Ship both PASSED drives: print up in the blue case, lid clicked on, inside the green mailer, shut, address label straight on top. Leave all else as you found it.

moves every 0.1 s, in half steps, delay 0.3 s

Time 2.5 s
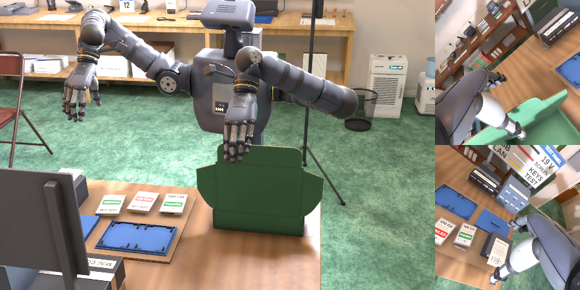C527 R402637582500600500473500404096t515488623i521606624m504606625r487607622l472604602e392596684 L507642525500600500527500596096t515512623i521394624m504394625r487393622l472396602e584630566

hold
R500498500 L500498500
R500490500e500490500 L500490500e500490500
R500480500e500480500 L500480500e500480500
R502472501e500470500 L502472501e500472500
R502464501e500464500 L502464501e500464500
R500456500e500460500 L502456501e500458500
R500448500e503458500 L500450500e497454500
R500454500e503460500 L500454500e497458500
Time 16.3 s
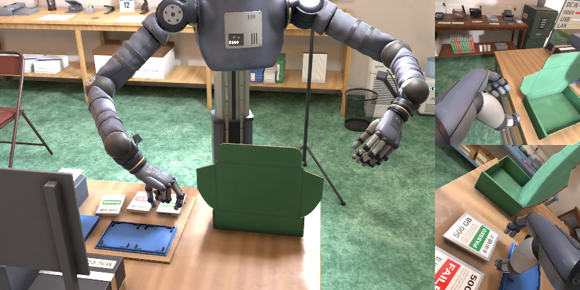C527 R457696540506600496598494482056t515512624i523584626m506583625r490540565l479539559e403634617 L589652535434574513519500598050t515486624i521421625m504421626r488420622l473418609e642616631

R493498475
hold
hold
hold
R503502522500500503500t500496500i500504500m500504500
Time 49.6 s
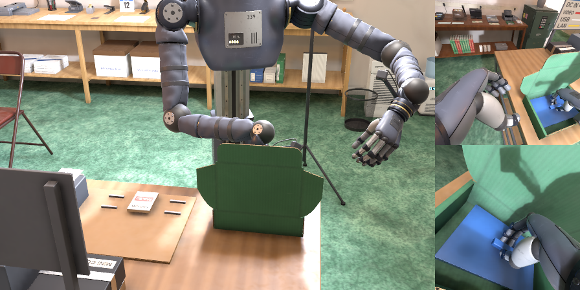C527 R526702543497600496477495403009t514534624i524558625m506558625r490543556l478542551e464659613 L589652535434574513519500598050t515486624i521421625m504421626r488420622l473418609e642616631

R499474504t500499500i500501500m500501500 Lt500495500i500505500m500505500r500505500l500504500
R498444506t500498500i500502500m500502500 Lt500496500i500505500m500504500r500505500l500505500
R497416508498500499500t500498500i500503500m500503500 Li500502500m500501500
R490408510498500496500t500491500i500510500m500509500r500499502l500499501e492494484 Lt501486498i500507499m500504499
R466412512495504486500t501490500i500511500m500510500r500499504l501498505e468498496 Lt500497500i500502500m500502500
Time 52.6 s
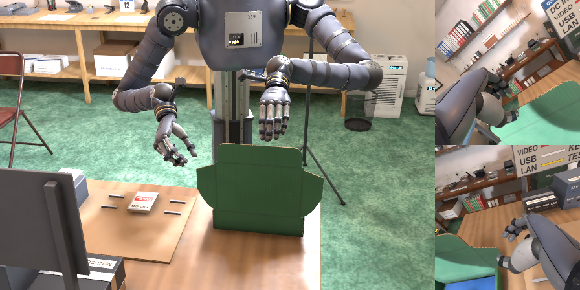C527 R476656540564564458445500417034t515522624i524571625m506571625r490540566l478539559e417654645 L527635526490587451517550585033t515477625i521429626m504429625r488428622l473426609e610622600

Rt500475497i497522497m498523500r497557548l495543546
Ri498513497m498518498r499556527l492565525
Rr500536505l492553502 L499500502
Rr500518498l499523494
Rm500502500l500507496
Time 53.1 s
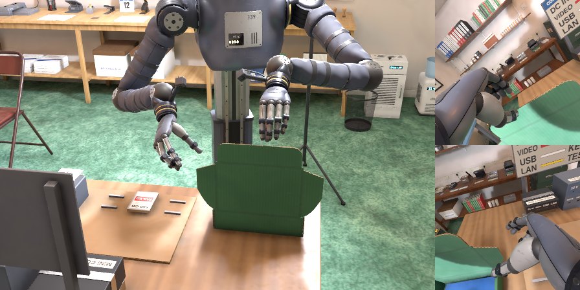C527 R476656540564564458445500417089t515494625i521600626m505596627r488565617l477551601e417653645 L527635526490587451517550585033t515477625i521429626m504429625r488428622l473426609e610622600

Rt500507501i500492501m500491500r500492499l501494503 L503510502t500494500i500507500m500504501r500505500l500505500
Rt500516501i500488501m500488500l500490505 L508524503500498500500m500504501
Ri500487500m500488500r500489500l500489504 L508534503t500494500i500507500m500505500r500505500l500505500
Rt500512500i500489500m500488500r500488500l501489503 L503538502t500495500i500507500m500506500r500505500l500505500
Rt500513500i500488500m500488500r500488500l500488501 L502532501t500496500i500507500m500506500r500505500l500505500
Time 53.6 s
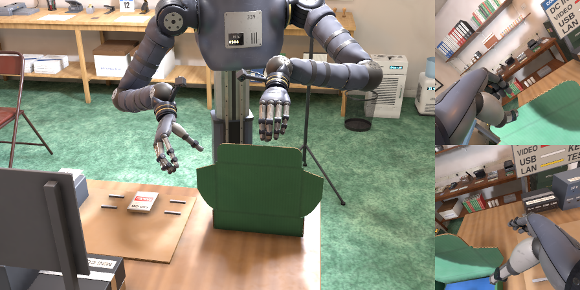C527 R476656540564564458445500417096t515490624i521603625m504604625r487602622l472600605e417653645 L527636526490587451517550585031t515476625i521431626m504430625r488429622l473427609e610623600

Rt500514500i500487500m500488500r500488500l500487500 L500522500t500496500i500507500m500506500r500505500l500505500
Rt500512500i500488500m500488500r500488500l500490500 L500512500t500495499i500508499m500506499r500505500l500505500
Rt500505500i500493500r500494500l500499500 L500506500t500495500i500507499m500506499r500505500l500505500
Rt501503500i500498500m500499500r500495500l500499500 L502504501497500500500t500496500m500506500r500505500l500506500
Rt500501500i500497500m500497500r500497500l500498500 L501502506492500501500t500501500i500501499m500505500r500505500l500506500
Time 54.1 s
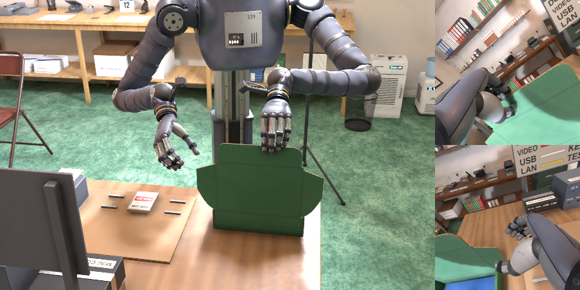C527 R476656540564564458445500417054t515513624i521581625m504583625r488582622l472579609e417653645 L528644526491587451517550585012t515468625i521443626m504439626r488438622l472436609e611627603

Rt500503500i500496500m500496500r500497500 L501504508486500502500i500501499m500505500r500505500l500503500
Rt500505499m500497499 L502506511479500505500t500493498i500503499m500500499r500508500e509520522
Rt500502500m500498500 L504508515472500507500t501486496i499507498m500500498l501503499
Rt500505500i500497500m500498500 L504512518467500508500t502481494i499510497m500502498r500503498
Rt500499500i501500500m500499500 L506514519462498507500t502481494i499510496r501505497
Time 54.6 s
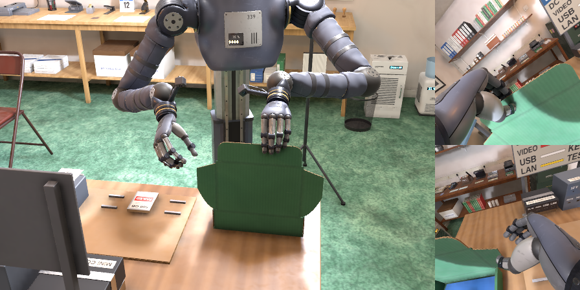C527 R476656540564564458445500417038t515520624i521572625m504574625r488572622l472574609e417653645 L528645527490583446516555582004t515466625i521448625m504448625r488446622l471443610e611630605

Rt500499500 L506518519460498508500
Ri500502500 L505522516457498508500i499510496r501504498e495544551
L505526516456500510500e491538546
L505530514454500511500r501505498e485534537
L504534511453500510500e479528522
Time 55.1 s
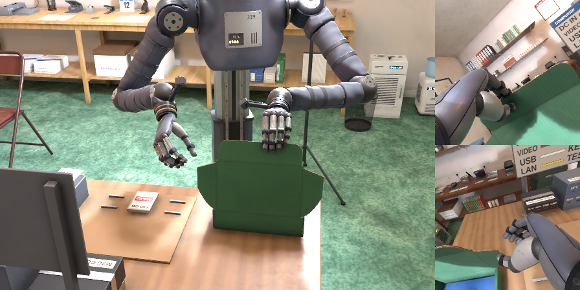C527 R476656540564564458445500417033t515523624i521570625m504571625r488572622l472574609e417654645 L529646531485561422512579560001t515465624i521448625m504448624r487448622l471442610e613640617

L502534511464500508500
L502534511482500504500
L501534508
L501538506499500502500t501486495i499511495m500503498r501506497
L500540500
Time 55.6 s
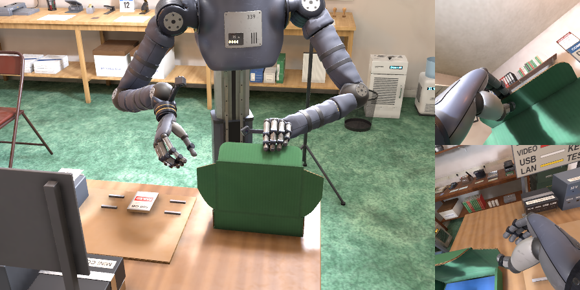C527 R476656540564564458445500417034t515523624i521571625m504571625r488572622l472574609e417654645 L530650535482524405505597524000t515462624i521448625m504447624r487448623l472443610e610648625

L499538494499500502500
L499530492
L499520494i499510496r501503499
hold
hold
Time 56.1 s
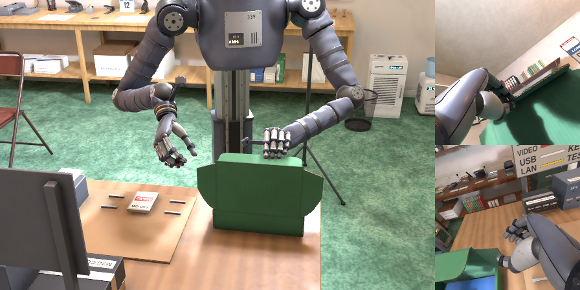C527 R476656540564564458445500417034t515523624i521571625m504571625r488572622l472574609e417654645 L530657537482519404504598519000t515462624i521448625m504448623r487449621l473445609e607650626

hold
hold
R500502497
R499502494
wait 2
R500502497
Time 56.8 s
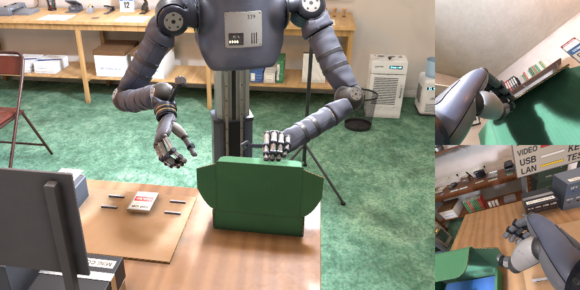C527 R476656540564564458445500417034t515523624i521571625m504571625r488572622l472574609e417654645 L530658537482518403504598518000t515462624i521447626m504447624r488449622l473445609e606650626

hold
Lt501489496i500509497m501503499r500503499
L500518500t500496499i500503499m500501500r500501500
L500526503t500501500i500499500m500499500r500499500l500499500
L500530500t500502500i499499500m500498500r500498500l500497500
L501528496t500503500i499499499m500499499r500497499l500496500
L499526494t500503500i500498499m500499499r500497500l500495500
L500528493t500511499i500489498m500491499r500487499l500490500
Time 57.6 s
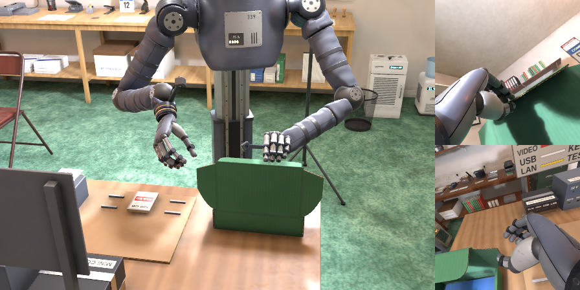C527 R476656540564564458445500417034t515523624i521571625m504571625r488572622l472574609e417654645 L530660537482518403504598518004t515463625i521444626m504444625r487446623l473445609e606650626

L500524493t500513499i500486497m500489498r500480500l500490501
L499516494t500509500i500487497m501489498r501485497l500490500
L501492506t500503500r501495499l500492500
L506468519504500501500r500502500
L519450531509502504500i501501500r500504501
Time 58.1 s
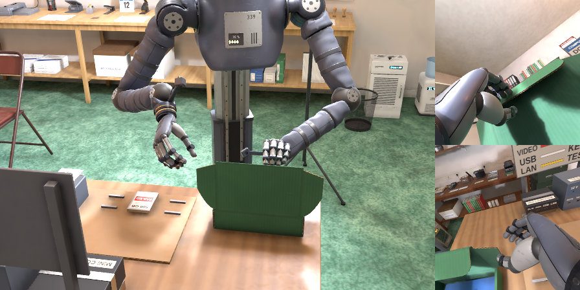C527 R475656540564564458445500417034t515523624i521571625m504571625r488572622l472574609e417654645 L530665536482519404504598519030t515474624i521430625m503429625r487431622l473434609e604651626

L532442541514504508500i500504501m500503500r500504500
L544448538522506514500i500505502m500505501r500503500e569472531
L555458526529506519500i500505501e571462528
L565470506536508522500i500503501r500499500
L571484488542510524500r500499500
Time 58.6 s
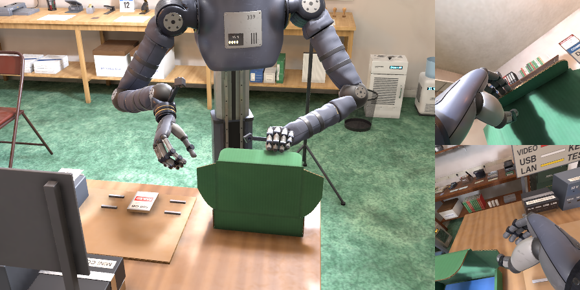C527 R475656539564564458445500417034t515523624i521571625m504571625r488572622l472574609e417654645 L534656542480525405501597526039t515478624i521424624m504424624r488428622l473426609e613649631

L574490480544510525500
L575494479544510525500
L574496477544510525500e558424508
L572498473545508526500e552420501
L567504467545508526500e542422494
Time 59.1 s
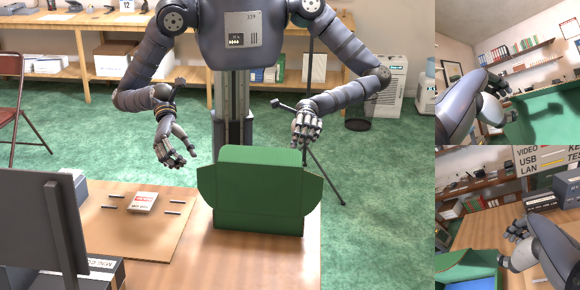C527 R475656539564564458445500417034t515523624i521571625m504571625r488572622l472574609e417653645 L551650544464551422486580559034t515478624i521429626m504428625r487428622l473426609e633635638

L560508462545510526500
L552510459544510525500
R500500500 L546512457542508524500
L529514457539508521500
L512514457535508521500
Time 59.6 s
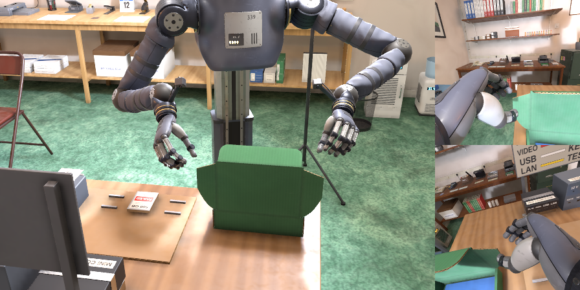C527 R476656540564564458445500417034t515523624i521571625m504571625r488572622l472574609e417654645 L569651537443567453478543588034t515477624i521429626m504428625r487428622l473426609e646614637

L492512457528506516500
L475510459522502511500
L475508474514502505500
hold
L500500500
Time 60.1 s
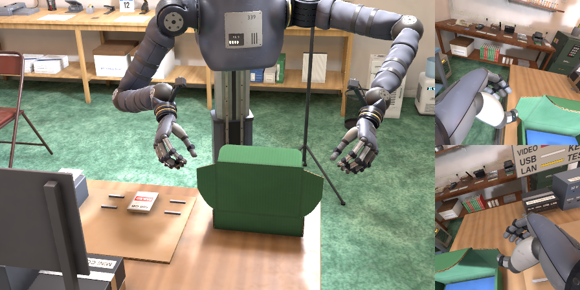C527 R476656540564564458445500417034t515523624i521571625m504571625r488572622l472574609e417654645 L574655526426565481480506598034t515477624i521429626m504428625r487428622l473426609e644593620

hold
Ri500499500r500499500 Li500502500r500501500
R514510495t500504500i500495500m500496500r500495500l500495500 L486510495t500496500i500506500m500504500r500506500l500505500
R534524488r500495500 L468528489
R541530481500498500500t500504500i500495500m500496500r500495500l500495500 L461536489t500496500i500506500m500504500r500506500l500505500
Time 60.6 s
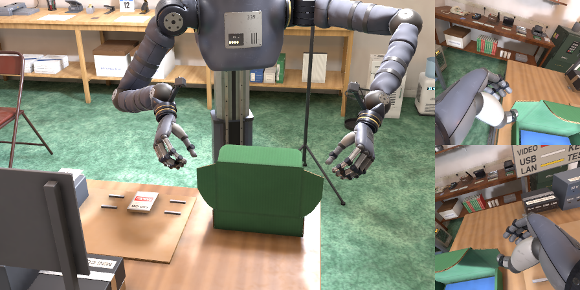C527 R476656540564564458445500417034t515523624i521571625m504571625r488572622l472574609e417654645 L571656523425564485481500598034t515477624i521429626m504428625r487428622l473426609e639588613

R537530480t500504500i500495500m500496500r500495500l500495500 L464532491t500497500i500506499m500504500r500506500l500505500
R526524485t500504500i500495500m500496500r500495500l500494500 L472524494500498500500t500497500i500506499m500504500r500506500l500505500
R516516492t500504500i500495500m500496500r500495500l500494500e513506492 L480516497t500496500i500505500m500504500r500506500l500505500
R508510496t500504500i500495500m500496500r500495500l501494500e506502495 L488508499t500496500m500504500r500506500l500505500
R504506498t500504500i500495500m500496500r500497500l501494500e504500498 L493504500t500496500i500504500m500504500r500506500l500505500
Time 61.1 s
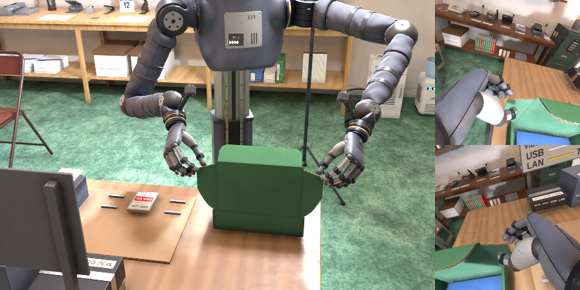C527 R483662536564564458446500416023t515527624i521565625m504566625r488565622l472568609e425658642 L564662520425564486481500598023t515473624i521437625m504433625r487436622l473432609e636597610

R504502501500504500500t500504500i500494500m500496500r500501500l500494500 L496502502500498500500t500496500i500505500m500504500r500501499l500505500
R502500504500508500500t500504500i500494500m500496500l500494500 L496502505500494500500t500496500i500505500m500504500l500505500
R502500507500514500500t500504500i500494500m500496500l500495500 L497502510500486500500t500496500i500505500m500504500l500505500
R504500511500520500500t500504500m500496500 L498500513500480500500t500496500i500504500m500505500l500505500
R507500515500528500500t500499500m500495500 L498502516502474501500t500496500m500505500r500500501
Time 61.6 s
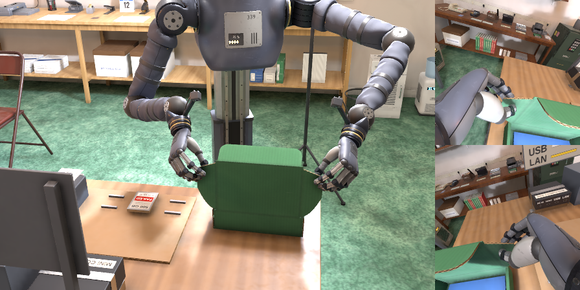C527 R486665534564564457445500417010t515534624i521557626m504560625r487560622l472558610e428659641 L561665520425565484480500598010t515467624i521444625m504440625r487444622l473441609e635601610

R508502516500534500500t500504499i500497499m500499500r500498499l500497500e571522522 L495502516502466501500t500499500m499500500l500504500
R511502516500536500500t501511496i500494497m500499498r500497499e556514509 L493502520499462502500t501493497i500504498m500501498r500502499
R514500515500538500500t502517494i499491496m500497497e542508496 L490502520499462502500t502486495i499507497m500504497r501504498
R519500514500536500500t503517494m500495498r501496499e537506487 L485500521500466500500t503483494i499508496m500506497
R527500517501530498500m500495498r501494498e536506485 L478500526500470500500t503485495
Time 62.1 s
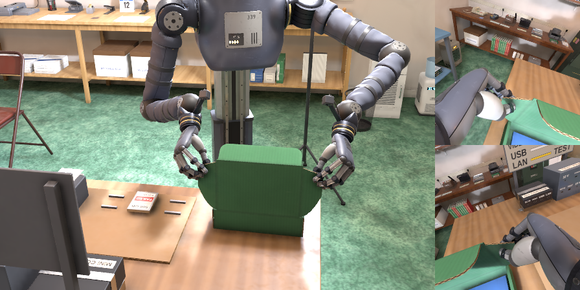C527 R487665537553564445428500431003t515535625i521551626m504556626r487563622l472552610e442664647 L561665522431565469459499591003t515464625i521449626m504443626r487441622l473447609e636615618

R534500518501528498500t504514495i499491496e539506481 L473500530499472502500i499509496m500507497
R540502517498526499500t504512496i499488495m501494497e542504476 L465500531498474503500m501507497
R541504515498524499500i499485494r500499500e536502475 L463502530499476504500t502488496i499512496r500502499
R539508519501520498500t502510496i500487495m501497498e529500474 L469506529500480503500i499513495m501503499
R532514524497514500500t501511496m500499500e510500483 L476514532496486502500i500513495m500501499r500499501
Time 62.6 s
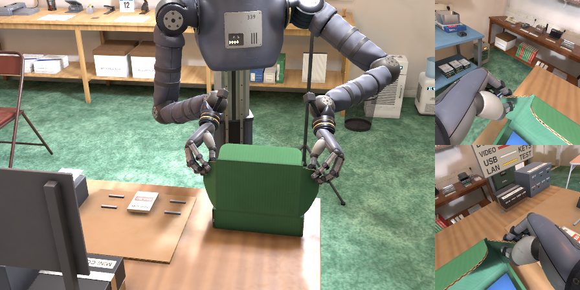C527 R491665541533565431410500457000t514541623i520553626m504557625r488560621l472550610e452666644 L559665528445565448432501573000t515460623i521448626m503443625r487442621l473449609e631627622

R529522531490508503500e488500496 L483522540489492502500
R524530538483502503500t498510496r500499500e476500512 L491530543482496504500
R520538540478498503500e473500530 L495536544478500506500t498488495m500501500r500501500
R518546540476496505500e475498534 L496542542475504507500
R515552536476496505500 L497548538474504505500e494538562
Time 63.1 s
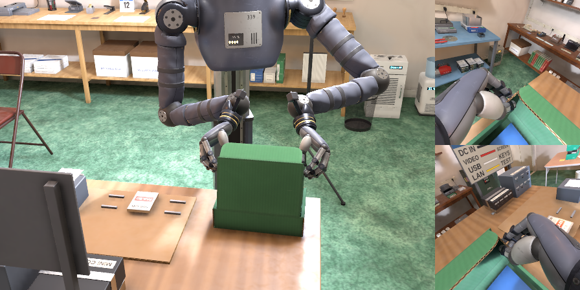C527 R498667547518561423403498475000t518540624i522557627m504553624r488559621l472550610e456666640 L555667536454561436420503560000t518461624i522445627m504447623r488443621l473449609e625636624

R513554530476494505500 L498550533475506504500e486542567
R509552524479492505500 L497548528478508503500e484536558
R505546516484492505500 L497542518482508504500e482532551
R503540510491492506500 L497536510489508502500e478530551
R502528504498494503500 L495524506494506498500e483520537
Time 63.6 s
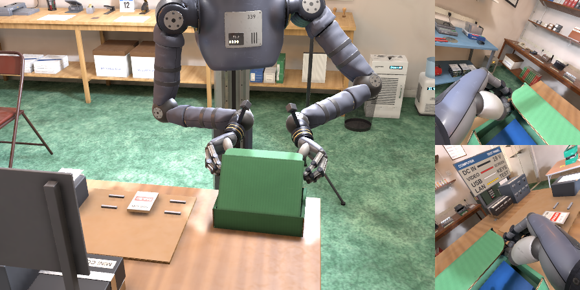C527 R500676558516541410403487477000t517540624i522557627m504553624r488558621l472550610e450666648 L557677547452542423419513557000t517461624i523445627m504448623r488444621l473449609e624645640

L493512502e491508516
R501508496502496501500 L492506501500504500500
Ri498483494r500499500
Lt499488495r500501500
R502506497 L492502501t500494498i499506498
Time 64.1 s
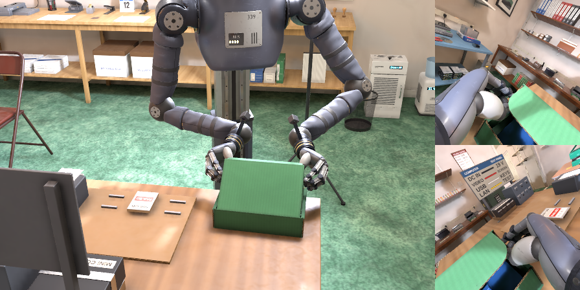C527 R500683562518532407405482476001t517539624i522556627m504553624r488558621l472550610e447665649 L558683550450533420421519558000t516461624i523445627m504448623r488444621l473449609e620651651

R503506500 L495498504t500501500i500499500r500499500e500502510
R503506500 L499496512t500502500i500499500m500498500r500497500l500498500e503502520
L505496521t500503500i500498499m500497500r500496500l500496500e507500525
L513496527t500504500i500498499m500496500r500495500l500495500e514494528
L521498533t500509500i500488500m500490501r500491500l499488500e519488531
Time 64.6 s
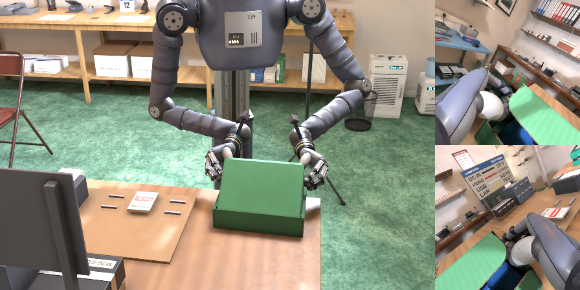C527 R500683562518532407405482475001t517538624i523555627m504553624r488557621l472550610e447665650 L558683550449533420421519558001t516462624i523443627m504448623r488445621l473449609e620651652

R503506500 L533494529t499516501i499483499m500483502r500484500l500480500e519486541
L543490522t499518501i499483499r500488501l498479500e518486550
L537478510505506494500t499512500i499490499m500486501r500488500l500485500e528478533
L522460497511514481500l500492499
L510444487517522473500i499499500r500496500
